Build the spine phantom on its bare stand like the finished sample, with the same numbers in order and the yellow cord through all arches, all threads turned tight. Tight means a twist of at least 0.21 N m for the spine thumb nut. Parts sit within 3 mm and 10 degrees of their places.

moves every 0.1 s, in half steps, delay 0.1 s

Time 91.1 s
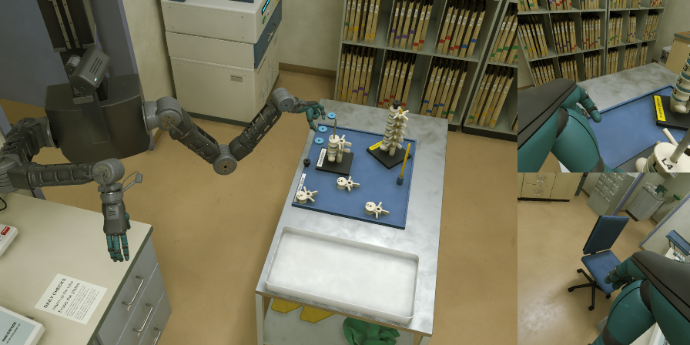C546 R388819483503600498509497400096t515488623i521606624m504606625r487607622e296788527 L552861665549583472449501414037t516491617i516421611m506457575r490460566e451882634

L526546592502512504500t500495491i500502496
L527544594502512504500t499499498i500501499m500500499
L526544592504512504500t500497500i501504499m500500498r500500499e512482551
L526544592504512504500t500499500i500501500m500500499r500500501e512478553
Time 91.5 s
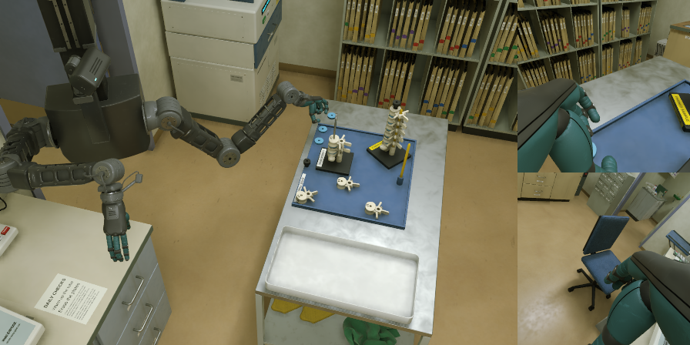C546 R388819483503600498509497400096t515488623i521606624m504606625r487607622e296788527 L557870684543585469442500419031t515485609i516422610m506457574r490460565e454878643

L525544594504510504500t500496499i500504498m500500499r500500499e514472553
L526542592504510504500t501493498i501506498m500500497r500500497
L526542592504510504500t501491497i501507497r500500497
L526542592504510504500t500503499i499496500m500500502r500500502
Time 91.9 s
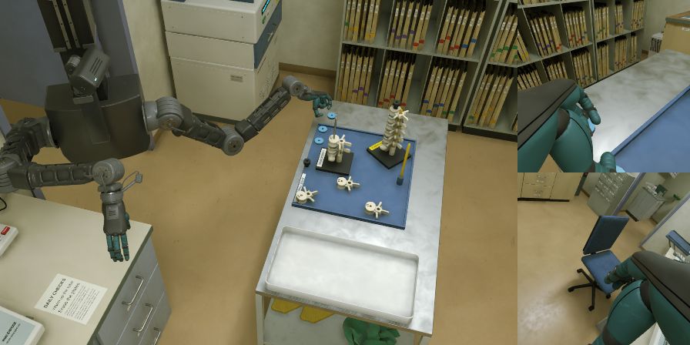C546 R388819483503600498509497400096t515488623i521606624m504606625r487607622e296788527 L562878701538587468436500423023t516480608i517427607m506457572r490460564e456873651

L523538584504508504500i499494501
L520532572i499494501
L516524553502502502500
L510516535
